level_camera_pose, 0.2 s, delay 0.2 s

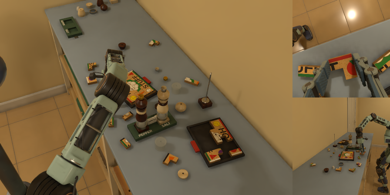R -198 1083 1008, -21 97 -8, -36 0 93, 51. Base. Camera 1135, 0 72 70, 100 0 0
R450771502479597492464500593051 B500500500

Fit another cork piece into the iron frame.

R452762491481598500491498600046
